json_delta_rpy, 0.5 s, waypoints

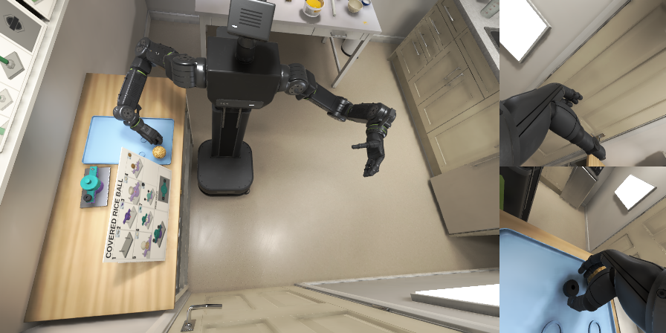R 140 -397 48, 0 -1 -100, 41 91 -1, 42, tips 13 12 105, 20 66 105, 5 67 105, -9 34 55, -18 33 50. L 448 368 523, 48 -88 -2, -86 -47 20, 81, tips 13 10 103, 18 -89 104, 3 -89 105, -11 -90 102, -24 -88 86. Base. Camera 730 -113 1161, -37 16 -92, 5 99 15

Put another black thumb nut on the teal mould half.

{"right": {"position": {"x": 0.1, "y": -0.2, "z": -21.1}, "rotation": {"roll": 0.5, "pitch": -0.1, "yaw": 0.0}, "thumb": {"thumb_x": -0.1, "thumb_y": 0.2, "thumb_z": 0.0}, "index": {"index_x": 0.0, "index_y": -0.5, "index_z": 0.0}, "middle": {"middle_x": 0.0, "middle_y": -0.4, "middle_z": 0.0}, "ring": {"ring_x": 0.0, "ring_y": -0.3, "ring_z": -0.8}, "little": {"little_x": 0.2, "little_y": 0.0, "little_z": 0.1}}, "left": {"position": {"x": 0.1, "y": -0.1, "z": 0.0}}, "base": {"forward": 0.0, "left": -0.2, "turn_left": 0.0}}
